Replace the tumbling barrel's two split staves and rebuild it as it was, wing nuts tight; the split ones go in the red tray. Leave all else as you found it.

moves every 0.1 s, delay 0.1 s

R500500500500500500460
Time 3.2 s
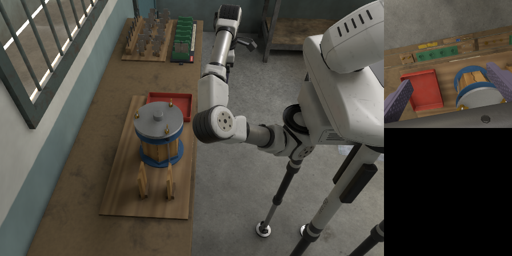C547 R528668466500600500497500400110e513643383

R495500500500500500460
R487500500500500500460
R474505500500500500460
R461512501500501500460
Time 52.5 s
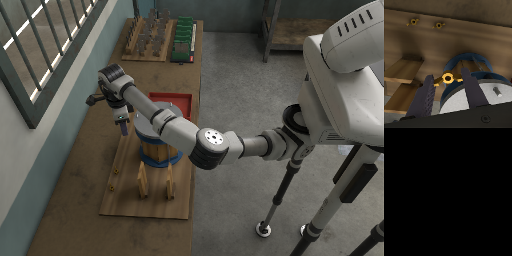C547 R437699423500600501470499596039e510660371

R481530449500499500500
R481533450500499500500
R483537453500499500500
R484540456
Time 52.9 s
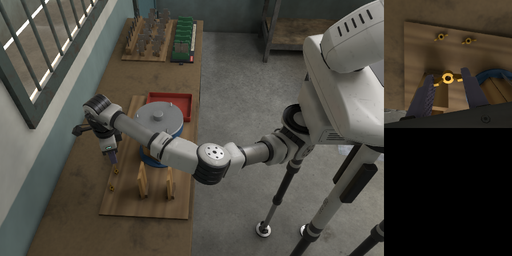C547 R429712401500600500469500595039e511667364

R486544460499499500500
R487548465
R490551473500499501500
R493552480500499501500
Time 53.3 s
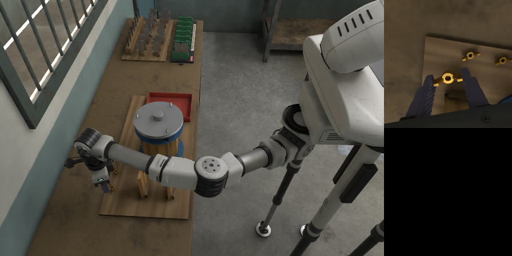C547 R423731385501600500468500595039e510678362

R496543488
R498532495
R499521499
R500514500
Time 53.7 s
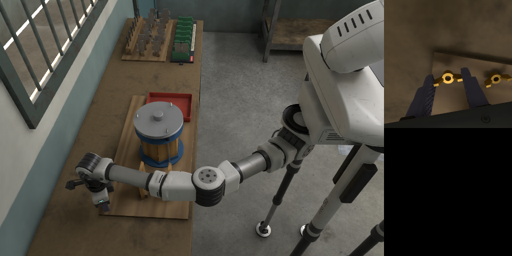C547 R422748381500600500467500595039e510685361

R500508500
hold
hold
R500502500500500499514
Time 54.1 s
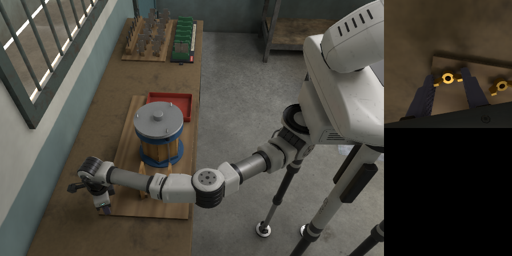C547 R422750381499600500467500595039e510686361

hold
hold
hold
hold
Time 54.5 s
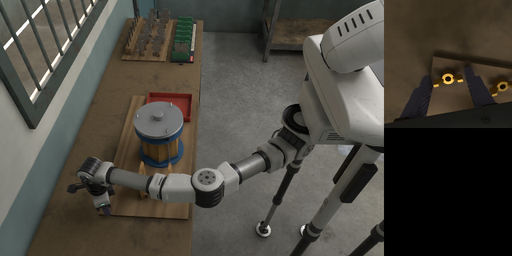C547 R422751381500600500467500595053e510686361

hold
hold
hold
R500486500
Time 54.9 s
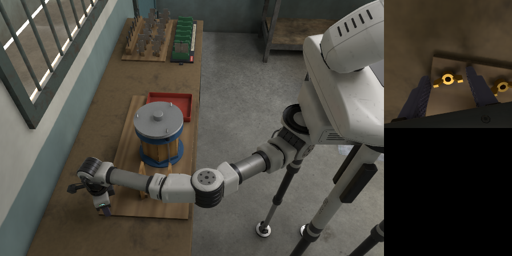C547 R422750381500600500467500595053e510686361

R500471500500501500540
R503456500499508501540
R507449500498517500540
R513445501496531499540
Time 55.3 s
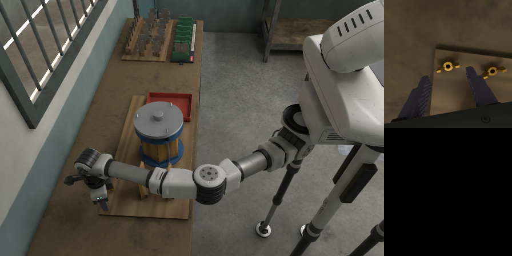C547 R423734381499600498479501598054e511678360

R518447501495543498540
R522454501494549497540
R525460501493550496527e514479489
R527466502493550494500
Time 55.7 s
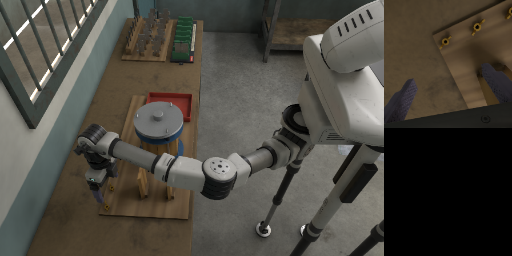C547 R432714382499599489543510590110e516666356

R528469501493550493500
R530471501493550492500
R534472502493550490500
R539474503493549489500
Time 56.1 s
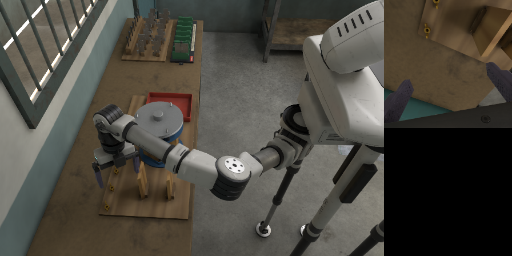C547 R445702382498598479593509536110e524659352

R543475504493547488500
R545478504494540489500
R544483505496530491500
R536492504498517495500
